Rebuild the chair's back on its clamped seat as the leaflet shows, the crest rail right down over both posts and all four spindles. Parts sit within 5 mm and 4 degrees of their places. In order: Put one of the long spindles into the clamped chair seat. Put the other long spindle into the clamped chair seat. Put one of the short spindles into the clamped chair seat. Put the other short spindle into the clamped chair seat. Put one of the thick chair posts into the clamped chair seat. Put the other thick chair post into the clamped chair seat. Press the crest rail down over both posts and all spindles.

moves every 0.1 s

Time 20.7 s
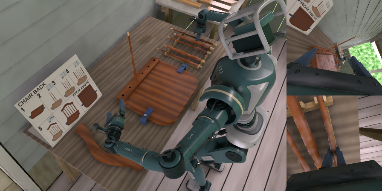C551 R604797630498600501553500585015e656725577 L467748439498508600557418508110e527714349

R500492500
R499483500
R498469499
R496460497501500502500
R489460489503499506500
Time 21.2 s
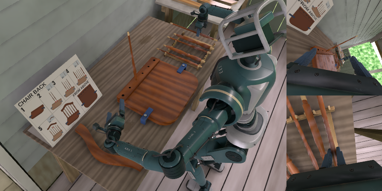C551 R602783629496600503553500585015e659721577 L467748439498508600557418508110e527714349

R481466481505499510500
R473474473506499514500
R468479467507498517500
R466481464508498518500
R466480464508498518500
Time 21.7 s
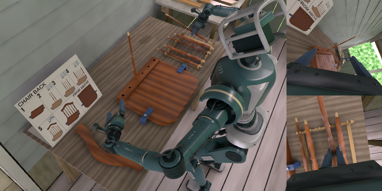C551 R587770613469594516551502586015e671714574 L467748439498508600557418508110e527714349

R466480465508498518500
R466480465508497518500
R465480464508497518500
R466479464508498518500
R466478464508498518500
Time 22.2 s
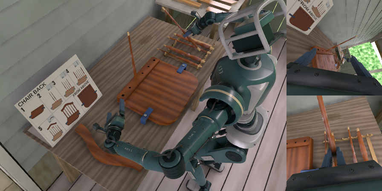C551 R569759594441576527546504589015e676712572 L467748439498508600557418508110e527714349

R466479464508498518500
R465481464508498517500
R464482464507498516500e480513508
R462486464507498514500
R459489463506499512500
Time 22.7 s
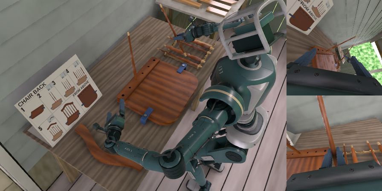C551 R549750574421552533541504591015e667718576 L467748439498508600557418508110e527714349

R458493462505499511500
R457492462506499512500
R458492462506499512500
R458493463505499511500
R458493462505499511500e448529487
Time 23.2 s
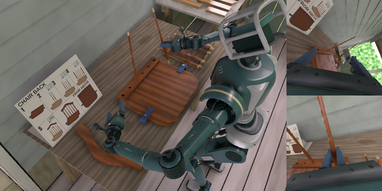C551 R526746554412532536539504592015e640737575 L467748439498508600557418508110e527714349

R459493462505499511500
R459492463506499511500
R459495465505499510500
R461500474504499508500e462514479
R464506485503499506500
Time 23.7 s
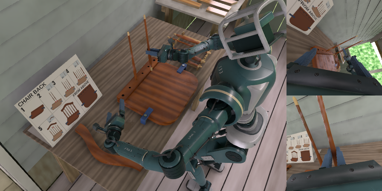C551 R505744537408512537537502593015e615749564 L467748439498508600557418508110e527714349

R468511498502499503500
R472515505
R480513508
R487509506
R494505504
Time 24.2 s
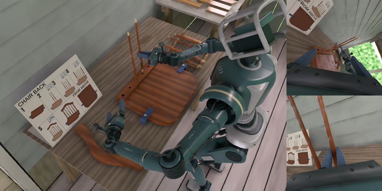C551 R493750539407511536536501593015e608751559 L467748439498508600557418508110e527714349

hold
hold
hold
R501501500
R501502500
R501504500
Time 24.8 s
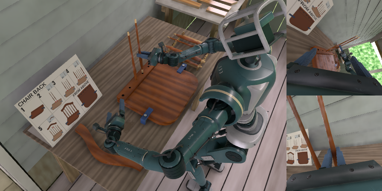C551 R493751539407511536536502593015e608751558 L467748439498508600557418508110e527714349

R501505500
R501506499
R501505499
R500505500
R500505500
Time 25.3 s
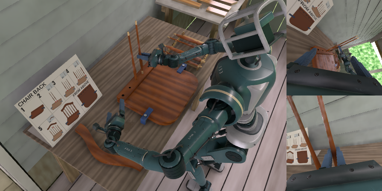C551 R494754539407510536536502593015e609753558 L467748439498508600557418508110e527714349

R501506500
R501506499e501499501
R501506500
R500504500
R501505500
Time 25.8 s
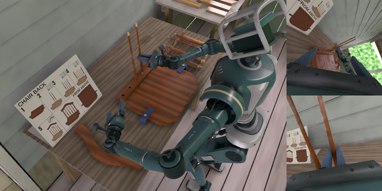C551 R494756539407511536536502593015e609753558 L467748439498508600557418508110e527714349

R501505499
R501505500
R500505500
R500505500
R501505499
